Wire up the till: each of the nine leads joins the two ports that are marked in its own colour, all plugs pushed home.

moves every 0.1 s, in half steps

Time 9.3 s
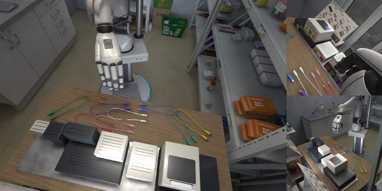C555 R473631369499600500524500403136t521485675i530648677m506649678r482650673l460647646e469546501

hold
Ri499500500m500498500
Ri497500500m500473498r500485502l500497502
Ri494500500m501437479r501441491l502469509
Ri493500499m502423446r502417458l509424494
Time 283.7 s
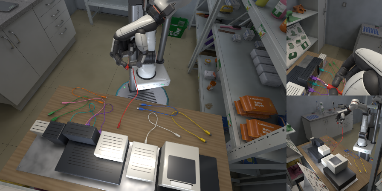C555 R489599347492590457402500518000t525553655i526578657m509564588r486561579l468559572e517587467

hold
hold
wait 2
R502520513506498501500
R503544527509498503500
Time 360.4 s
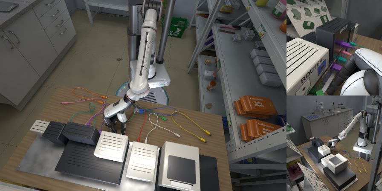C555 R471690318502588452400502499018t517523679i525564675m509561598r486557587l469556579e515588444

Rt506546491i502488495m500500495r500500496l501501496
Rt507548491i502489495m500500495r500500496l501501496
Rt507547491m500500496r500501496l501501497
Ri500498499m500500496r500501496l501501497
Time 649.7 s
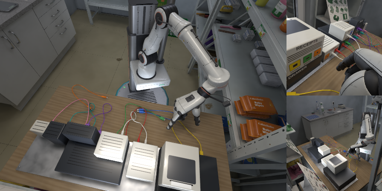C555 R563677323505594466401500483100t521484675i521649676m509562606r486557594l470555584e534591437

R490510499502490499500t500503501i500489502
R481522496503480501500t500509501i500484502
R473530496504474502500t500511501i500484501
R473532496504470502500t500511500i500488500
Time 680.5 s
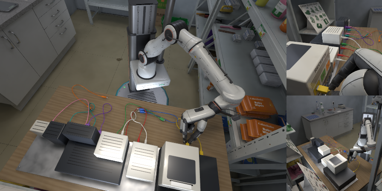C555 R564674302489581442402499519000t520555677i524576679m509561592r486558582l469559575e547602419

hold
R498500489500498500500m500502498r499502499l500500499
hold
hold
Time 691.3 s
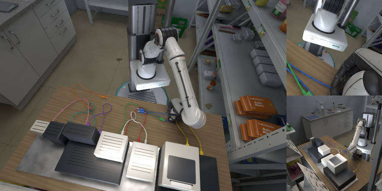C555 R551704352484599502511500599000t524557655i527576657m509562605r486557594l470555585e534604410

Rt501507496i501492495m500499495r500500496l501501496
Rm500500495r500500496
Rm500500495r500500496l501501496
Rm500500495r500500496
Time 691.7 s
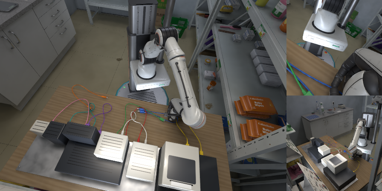C555 R551704352483599502511500599000t524557655i526575657m509562598r486557588l470557579e534604410

Rm500500496r500501496l501501497
Rm500500496r500501496l500501497
Rm500500496r500501496l500501497
R497498502m500500496r500501496l500501497
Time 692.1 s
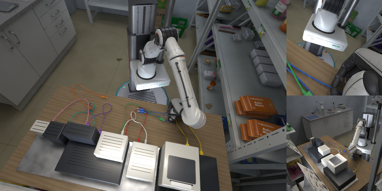C555 R551704352483599502511500599000t524557655i526575657m509562593r486558583l470558575e534604410

R496490501m500501496r499501496l500501497
R494482502r499501497
R494476502t501506497i501493497m500502498r499502498l500501498
R495472503t501504498i501495498
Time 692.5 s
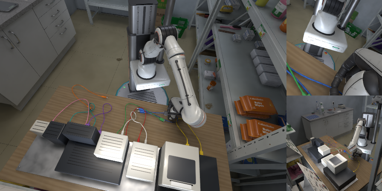C555 R550701352484599501511500599000t524557655i526575657m509563590r486559580l469559573e533603411

R495472503m500500501r500501501l501499501
R494474502t501504498i501496498m500499503r500500502l501499502
R496482501r500500502l501499502
R498490501m500500503r500500502l501499502
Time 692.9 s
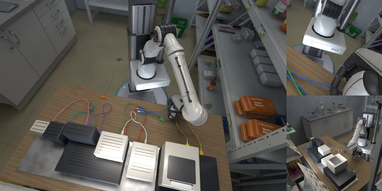C555 R550696352484599501511500599000t524556655i527575657m509563592r486560582l469559574e533602412

hold
hold
hold
hold
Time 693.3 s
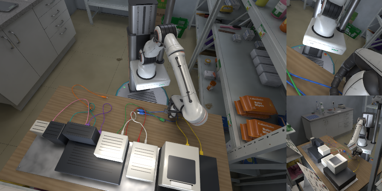C555 R550696352483599502511500599000t524556655i527575657m509563593r486560583l470558575e533602412

hold
hold
hold
hold
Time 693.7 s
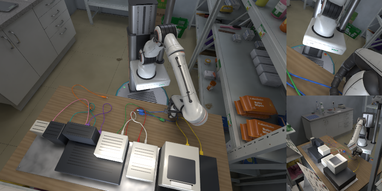C555 R550696352483599502511500599000t524556655i527575657m509563593r486560583l470558575e533602412

R489486502500494500500
R481472503500488500500
R476462504498478501500
R472460504499470503500t501505498i501495498
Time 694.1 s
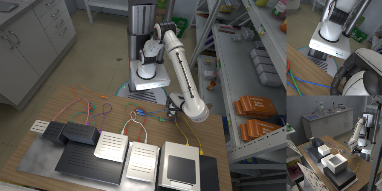C555 R546690353483599499498501600000t524556655i527575657m509563593r486560583l470558575e532600415

R471460507498464504500i501494497m500500499r500500498l500501499
R472460504498464504500t501506497m500501497r500501497l500501498
R472458504499466503500t501507497i501493496l500501498
R472458504501466504500t501508496m500501497
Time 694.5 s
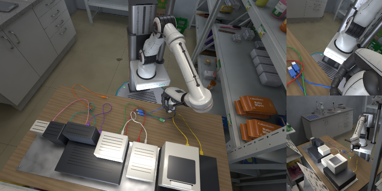C555 R541682353483598494475502597000t524556655i527575657m509564591r486560581l469559573e531596422

R472458504499466506500r499501498l500500499
R472458504498464504500
R472456504498464504500
R473456503498466504500
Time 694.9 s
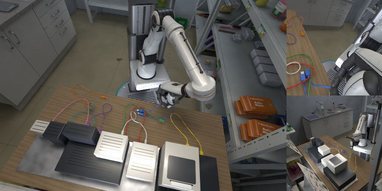C555 R534672353484598487448503585000t524556655i527575657m509564589r485561579l468559572e529592430

R477454501498466504500
R477454501499466506500
R480454499499466506500
R482454498499464503500
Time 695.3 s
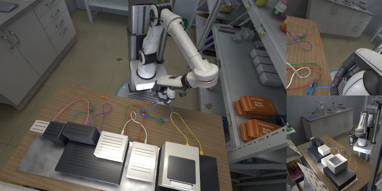C555 R530662353486598483427502569000t524556655i527575657m509564589r485561579l468559572e527589439

R482452498499464503500
R483452497497466502500
R488452496497466502500
R492452496498466504500
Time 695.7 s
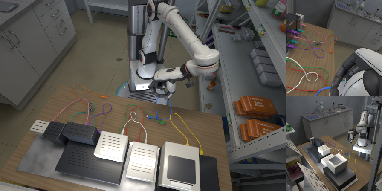C555 R527651351490597478412502547000t524556655i527575657m509564589r485561579l468559572e523587448

R494450492498466504500
R496450491497466502500
R496450491497466502500
R498448489497470502500
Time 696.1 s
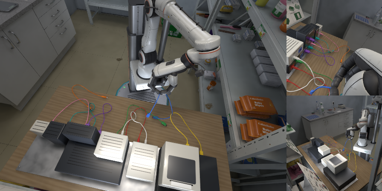C555 R527642349494597476403500526000t524556655i527575657m509564589r485561579l468559572e520587455

R503442486498482501500
R508436483
R511436481
R511436481
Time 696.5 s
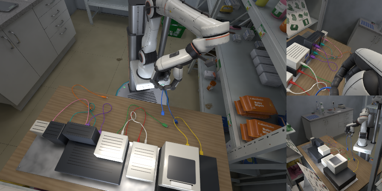C555 R529627345495597475402500518000t524556655i527575657m509564589r485561579l468559572e521587453

R511436481499500498500
R511436481
R509448484
R505464489
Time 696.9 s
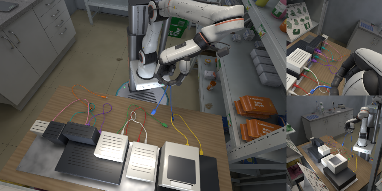C555 R531615341496597475402500518000t524556655i527575657m509564589r485561579l468559572e525588445

R501484494
hold
hold
R499498503
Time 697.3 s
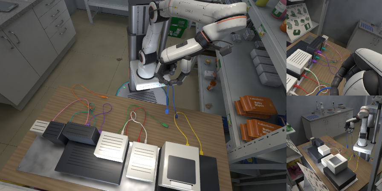C555 R531614341496597475402500518000t524556655i527575657m509564589r485561579l468559572e525588444

hold
hold
hold
hold
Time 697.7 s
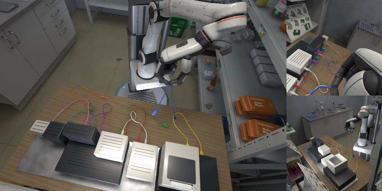C555 R531614341496597475402500518000t524556655i527575657m509564589r485561579l468559572e525588444

hold
hold
hold
hold
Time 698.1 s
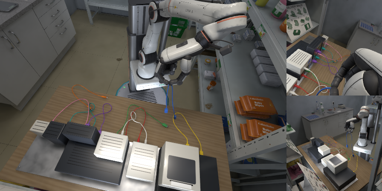C555 R531614341496597475402500518000t524556655i527575657m509564589r485561579l468559572e525588444

hold
hold
hold
hold
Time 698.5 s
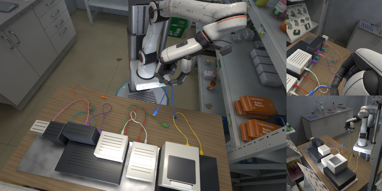C555 R531614341496597475402500518000t524556655i527575657m509564589r485561579l468559572e525588444

hold
hold
hold
hold
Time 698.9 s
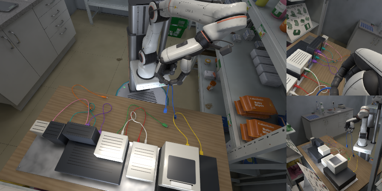C555 R531614341496597475402500518000t524556655i527575657m509564589r485561579l468559572e525588444

hold
hold
hold
hold
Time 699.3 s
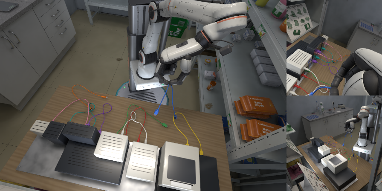C555 R531614341496597475402500518000t524556655i527575657m509564589r485561579l468559572e525588444

hold
hold
hold
hold
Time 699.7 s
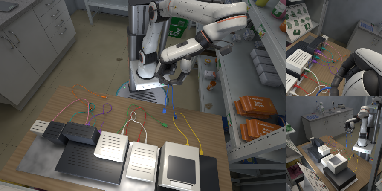C555 R531614341496597475402500518000t524556655i527575657m509564589r485561579l468559572e525588444

hold
hold
hold
hold
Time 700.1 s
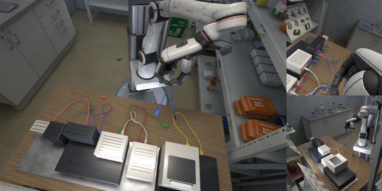C555 R531614341496597475402500518000t524556655i527575657m509564589r485561579l468559572e525588444

hold
hold
hold
hold
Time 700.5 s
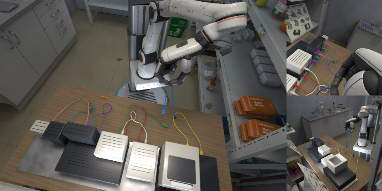C555 R531614341496597475402500518000t524556655i527575657m509564589r485561579l468559572e525588444

hold
hold
hold
hold
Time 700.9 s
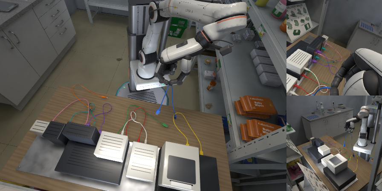C555 R531614341496597475402500518000t524556655i527575657m509564589r485561579l468559572e525588444

hold
hold
hold
hold
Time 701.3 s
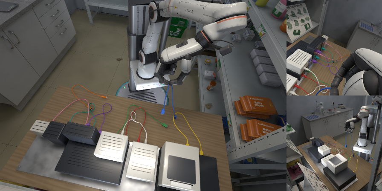C555 R531614341496597475402500518000t524556655i527575657m509564589r485561579l468559572e525588444

hold
hold
hold
hold
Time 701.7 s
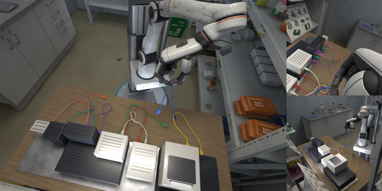C555 R531614341496597475402500518000t524556655i527575657m509564589r485561579l468559572e525588444

hold
hold
hold
hold
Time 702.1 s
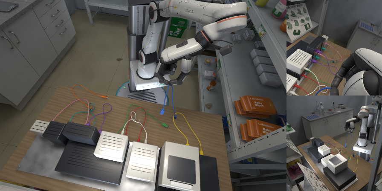C555 R531614341496597475402500518000t524556655i527575657m509564589r485561579l468559572e525588444

hold
hold
hold
hold
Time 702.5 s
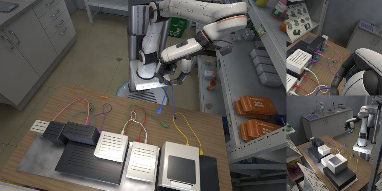C555 R531614341496597475402500518000t524556655i527575657m509564589r485561579l468559572e525588444

hold
hold
hold
hold
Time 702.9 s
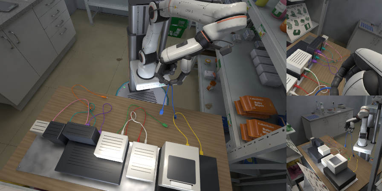C555 R531614341496597475402500518000t524556655i527575657m509564589r485561579l468559572e525588444

hold
hold
hold
hold
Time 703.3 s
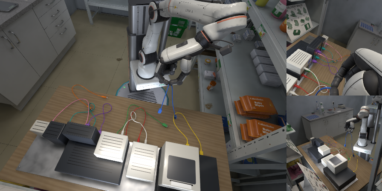C555 R531614341496597475402500518000t524556655i527575657m509564589r485561579l468559572e525588444

hold
hold
hold
hold
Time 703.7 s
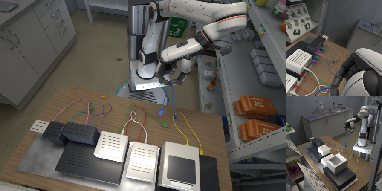C555 R531614341496597475402500518000t524556655i527575657m509564589r485561579l468559572e525588444

hold
hold
hold
hold
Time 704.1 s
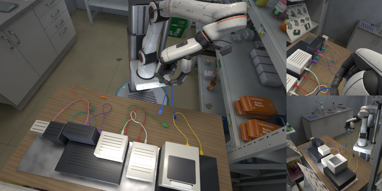C555 R531614341496597475402500518000t524556655i527575657m509564589r485561579l468559572e525588444

hold
hold
hold
hold
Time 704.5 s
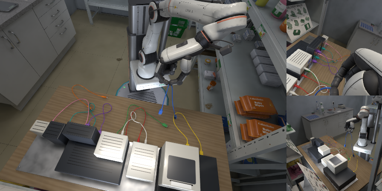C555 R531614341496597475402500518000t524556655i527575657m509564589r485561579l468559572e525588444

hold
hold
hold
hold
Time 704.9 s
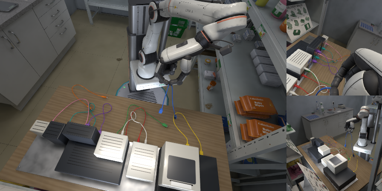C555 R531614341496597475402500518000t524556655i527575657m509564589r485561579l468559572e525588444

hold
hold
hold
hold
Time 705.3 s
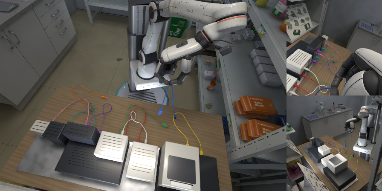C555 R531614341496597475402500518000t524556655i527575657m509564589r485561579l468559572e525588444

hold
hold
hold
hold
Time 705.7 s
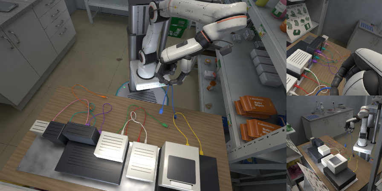C555 R531614341496597475402500518000t524556655i527575657m509564589r485561579l468559572e525588444

hold
hold
hold
hold
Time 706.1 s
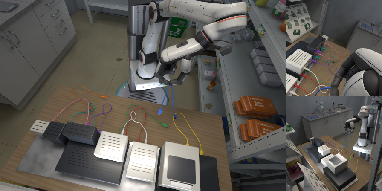C555 R531614341496597475402500518000t524556655i527575657m509564589r485561579l468559572e525588444

hold
hold
hold
hold
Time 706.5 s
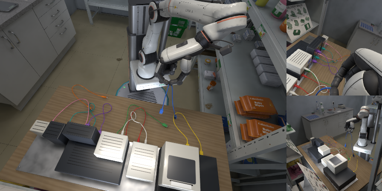C555 R531614341496597475402500518000t524556655i527575657m509564589r485561579l468559572e525588444

hold
hold
hold
hold
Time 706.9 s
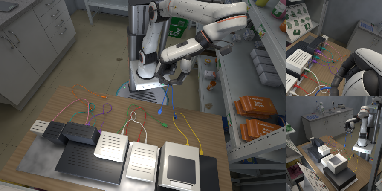C555 R531614341496597475402500518000t524556655i527575657m509564589r485561579l468559572e525588444

hold
hold
hold
hold
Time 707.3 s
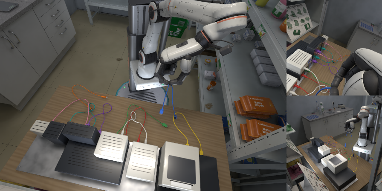C555 R531614341496597475402500518000t524556655i527575657m509564589r485561579l468559572e525588444

hold
hold
hold
hold
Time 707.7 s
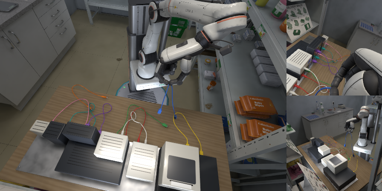C555 R531614341496597475402500518000t524556655i527575657m509564589r485561579l468559572e525588444

hold
hold
hold
hold
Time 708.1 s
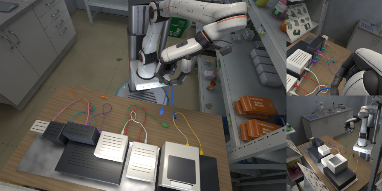C555 R531614341496597475402500518000t524556655i527575657m509564589r485561579l468559572e525588444

hold
hold
hold
hold
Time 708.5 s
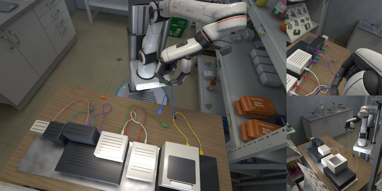C555 R531614341496597475402500518000t524556655i527575657m509564589r485561579l468559572e525588444

hold
hold
hold
hold
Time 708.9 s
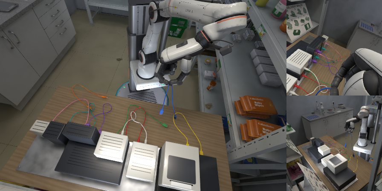C555 R531614341496597475402500518000t524556655i527575657m509564589r485561579l468559572e525588444

hold
hold
hold
hold
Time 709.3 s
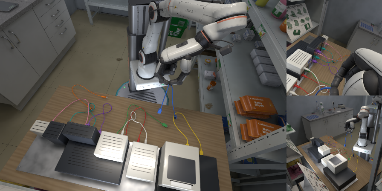C555 R531614341496597475402500518000t524556655i527575657m509564589r485561579l468559572e525588444

hold
R506492501498496501500
R514486503496494501500
R521478503496492501500
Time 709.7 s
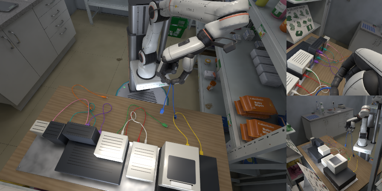C555 R533612341496596473401500515000t524556655i527575657m509564589r485561579l468559572e525588444

R526474502496490501500
R525470505493488500500t501506497i501494497
R518468509493488500500t501504498i501496498m500499501r500500501
R510464515494488499500m500499502l501500501
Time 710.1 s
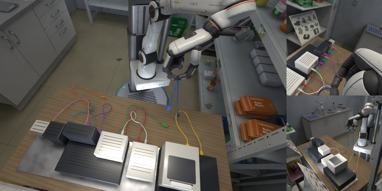C555 R538606341498595469400500508000t524556655i527575658m509564589r485561580l468559572e526588446

R507466517494488499500m500499503r500499502l501499502
R501472516494490499500r500499502l501499502
R499480510496494501500m500500502r500499502l501499502
R499490506
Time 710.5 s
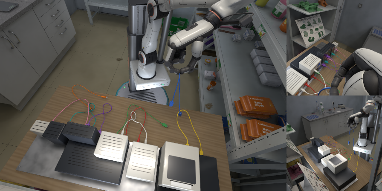C555 R539600344500594465400500500000t524556655i527575658m509563593r486560583l469558575e524587450

hold
R498498501
Rm500500501
hold
